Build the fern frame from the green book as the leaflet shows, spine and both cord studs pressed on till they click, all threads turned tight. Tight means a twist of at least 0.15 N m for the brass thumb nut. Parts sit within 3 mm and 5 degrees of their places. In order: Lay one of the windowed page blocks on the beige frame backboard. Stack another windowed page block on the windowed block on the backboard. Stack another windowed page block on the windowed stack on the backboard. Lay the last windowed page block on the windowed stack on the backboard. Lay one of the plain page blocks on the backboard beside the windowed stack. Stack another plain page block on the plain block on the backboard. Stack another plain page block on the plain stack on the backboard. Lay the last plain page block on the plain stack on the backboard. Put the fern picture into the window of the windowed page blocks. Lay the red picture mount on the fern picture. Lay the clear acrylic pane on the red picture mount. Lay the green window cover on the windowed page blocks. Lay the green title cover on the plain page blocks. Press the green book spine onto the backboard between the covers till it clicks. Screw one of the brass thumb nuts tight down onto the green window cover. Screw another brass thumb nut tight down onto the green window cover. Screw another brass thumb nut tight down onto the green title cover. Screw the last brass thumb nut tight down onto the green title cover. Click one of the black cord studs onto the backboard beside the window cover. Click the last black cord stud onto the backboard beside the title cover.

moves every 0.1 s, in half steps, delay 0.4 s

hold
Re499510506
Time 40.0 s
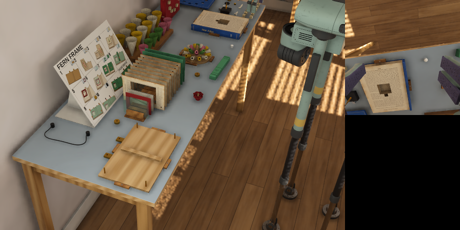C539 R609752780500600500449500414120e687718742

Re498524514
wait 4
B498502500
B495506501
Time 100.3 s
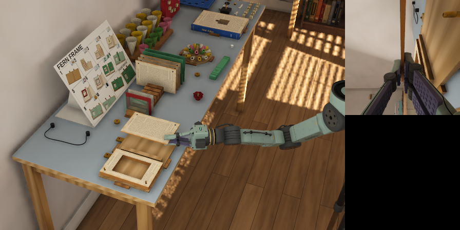C539 R500785565401498489499600496003e631825613

hold
R500500500
hold
hold
R499502502498500499500
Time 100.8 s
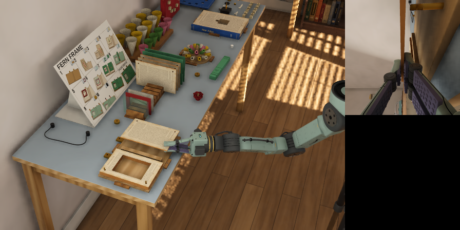C539 R500792564401497489498600496003e635829608

R500506500
R500508500500500500500
R500508500
R500506500
R500502500495500502500
R500498500489500504500
R501496503488500507500
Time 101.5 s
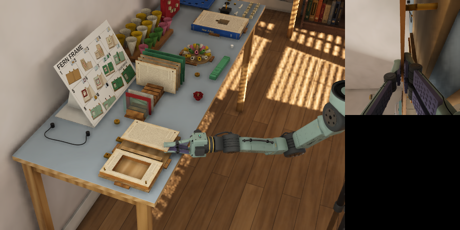C539 R500793564401497489498600495003e635830608

R501496503488500507500
R501498503486500506500
R501498503487500505500
hold
R500498500
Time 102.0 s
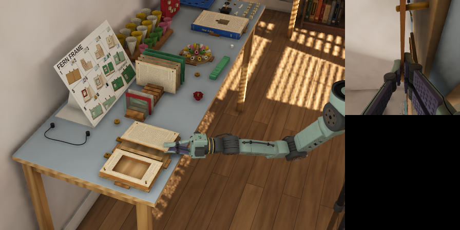C539 R500793564401494490495599488003e637832604

hold
hold
hold
hold
hold
R500498500
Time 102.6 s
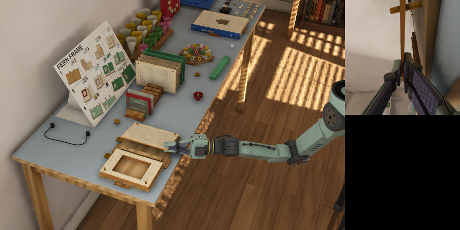C539 R500792564401490490492598481003e638834600

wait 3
R500500500500500500510
R500500500500500500503
R497500492
R492498476
R484498459
R480496446
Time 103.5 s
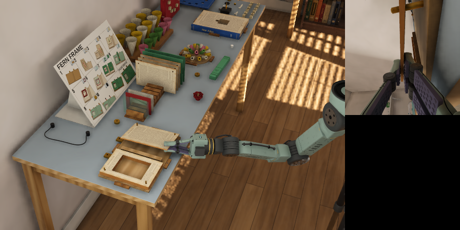C539 R500792564401491490493598481009e638834600

R478496440
R478496440
R494496457
R518498477
R544490497499500502504
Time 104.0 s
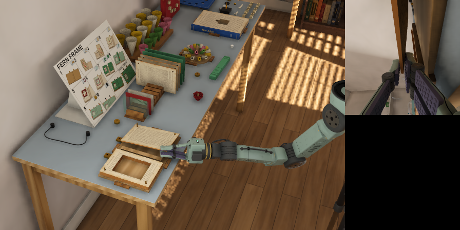C539 R496792553401491490493598481008e631834595

R561478507
R565464513e540512504
R558452517
R547454518
R536462513
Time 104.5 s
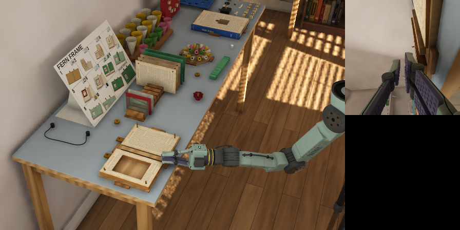C539 R500790548401490490492598481010e632836591

R522478509
hold
hold
hold
hold
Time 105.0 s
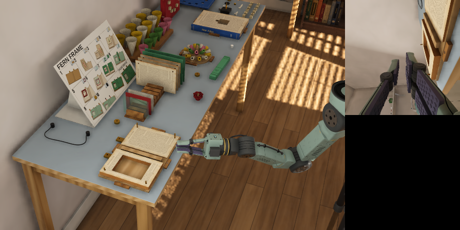C539 R513779552401490490492598481012e639837593

R503498517508500497500
R507496537517500493500
R512492562528500487500
R514492576538500485500
R518492591546500482500
R521492595547500481500
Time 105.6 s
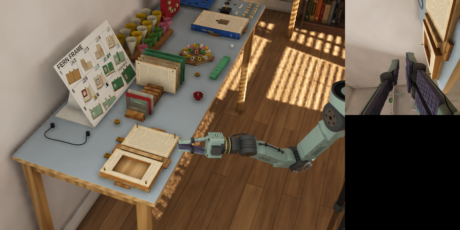C539 R514779554401492490493599484012e639835599

R520492596547500481500
R516494601548500479500
R511498601547500481500
R509500605549500481500
R507504605549500481500
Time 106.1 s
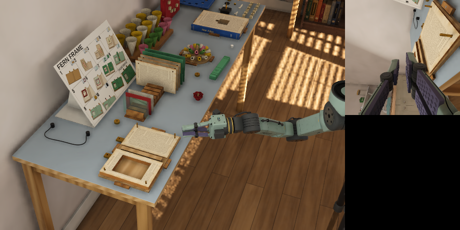C539 R519777576401510490508597521012e643813632

R503506608550500480500
R500510606548500479500
R495514611550502480500
R493516610549502481500
R493518610547500481500
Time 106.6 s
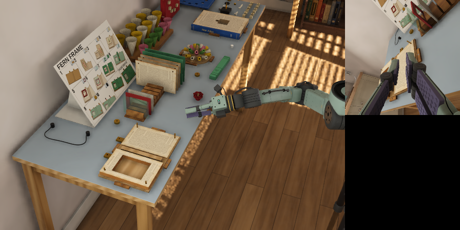C539 R521777600404528498522579557012e652787650

R493516612547500481500
R494516608547500481500
R494514599544500483500
R493514588538502485500
R487514567528502489500
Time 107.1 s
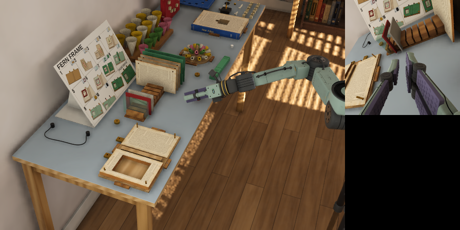C539 R521781629410542514533543584012e658760656

R482516547520500492500
R473518533512500494500
R466522524
R461522517
R462524515
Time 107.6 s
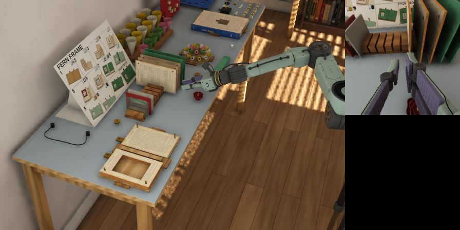C539 R518785654417547531537504593012e655745656

R464522514
R470518512
R481508507
hold
R502500501
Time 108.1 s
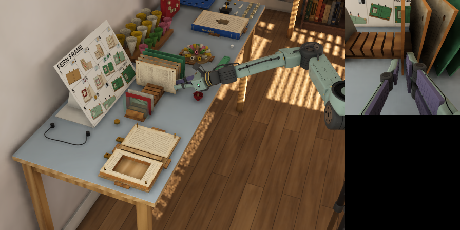C539 R510790660418547533537500593012e648747656

hold
hold
hold
R500500500500500500488
hold
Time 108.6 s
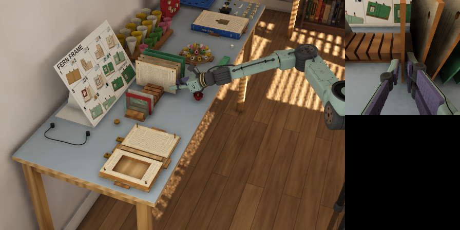C539 R506792661418547533537500593012e644749655

hold
hold
hold
hold
hold
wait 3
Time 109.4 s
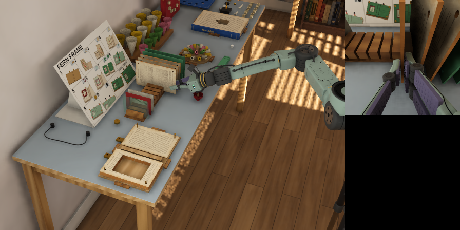C539 R506792661418547533537500593004e644749655

hold
hold
R501488498
R503464499e504484500
R511436496e512462499
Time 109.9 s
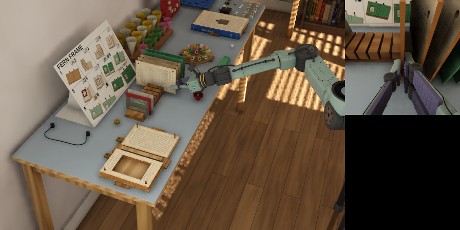C539 R506792661418547533537500593003e644749655

R524414492e526438497
R539406483e540428495
R552410479e550434493
R552426479e551444491
R542446482e542458491
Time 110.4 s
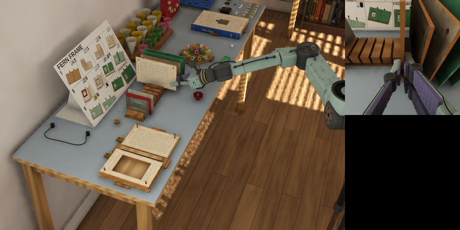C539 R507783661418547533537500593003e647741655

R525468490e525474494
hold
R503498499
hold
R500500500
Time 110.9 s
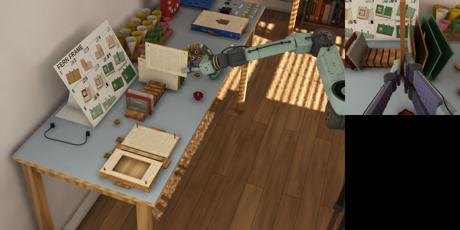C539 R518765656418547533537500593003e657729654

R497500492496500503500
R494502475488500506500
R490504451478500509500
R487506431469500514500
R484508414461500517500
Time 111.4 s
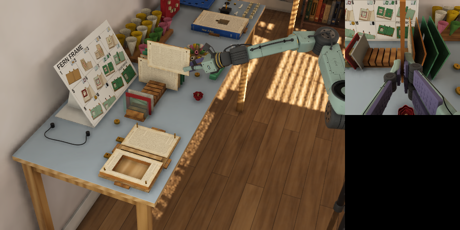C539 R520764655418547533537501593003e658728653

R481510406456500518500
R478510398451498519500
R478508398451498519500
R480508399453500519500
R481510402453500519500
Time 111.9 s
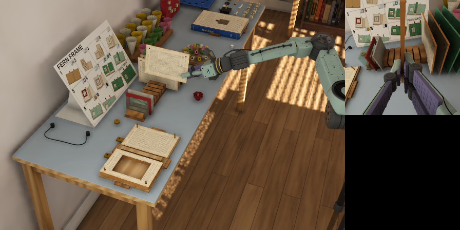C539 R516765639413545521536528589003e654741656

R481514402453500519500
R480518399452498521500
R479524397452498521500
R480528399453500519500
R482532400453500519500
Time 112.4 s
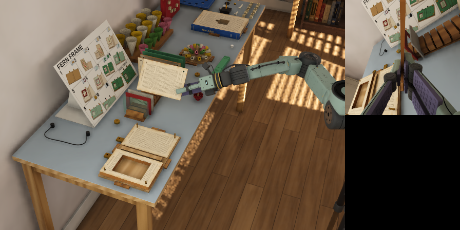C539 R511767616407536505529565570003e647761656

R481536402453500519500
R480540404453500519500
R482538409456500517500
R485536420464500516500
R489528444474500512500
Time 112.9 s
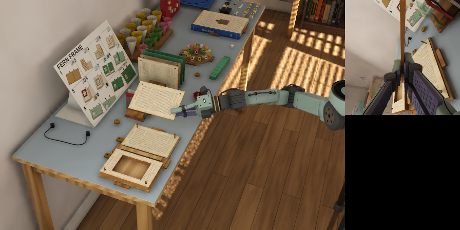C539 R505775587402516492513594531003e633803637

R494528462480500508500
R495532478488500506500
R496534489
R499534497497500501500
R500526500
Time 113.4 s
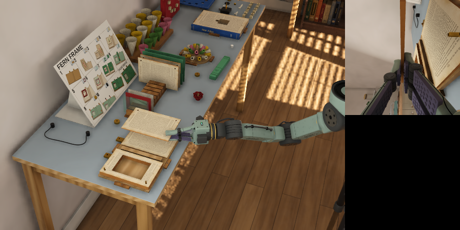C539 R501783568401500489500600501003e632824615

R500514500
hold
hold
hold
hold
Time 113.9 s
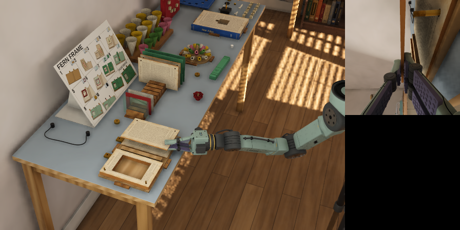C539 R501791565401497489498600494003e636830606

R500502500502500501500
R500504500
R500506500
R500508500
R500508500
R500504500497500501500
R500500500492500503500
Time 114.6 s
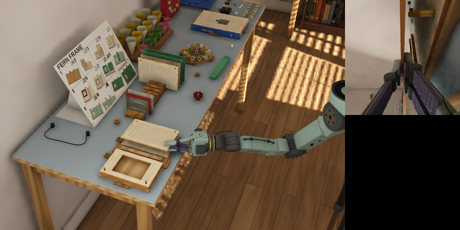C539 R501792565401497489498600495003e637831606

R502498501488500506500
R501496503488500507500
R499496502487500505500
R499496502487500505500
R502498501489500504500
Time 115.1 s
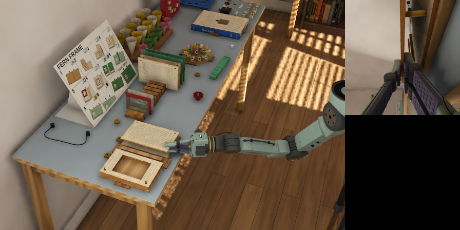C539 R501793565401496489497600493003e638832604

R502498501494500504500
hold
hold
R500500500500500500510
R500500500500500500503
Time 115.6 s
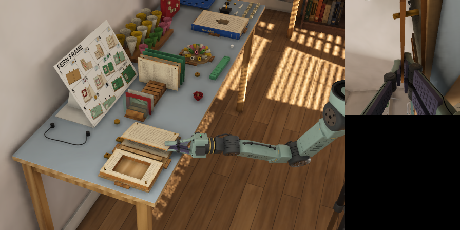C539 R501792565401490490493598481003e640835598

R499500497
R493498483
R486498464
R481498447
R477496438
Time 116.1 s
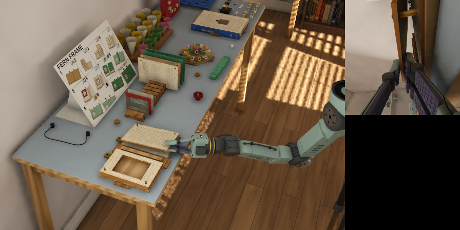C539 R501792565401490490492598480008e640835598

R476496435
R481498442
R506496465
R530494488500500500504
R555484506
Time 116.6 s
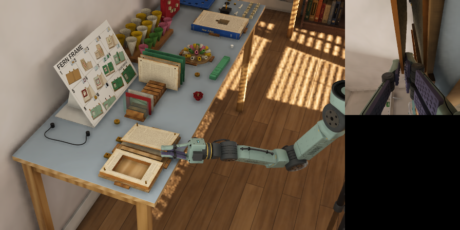C539 R496792554401490490492598480008e631835591

R565470513e546516498
R566456521
R556452522
R541458520
R529470514
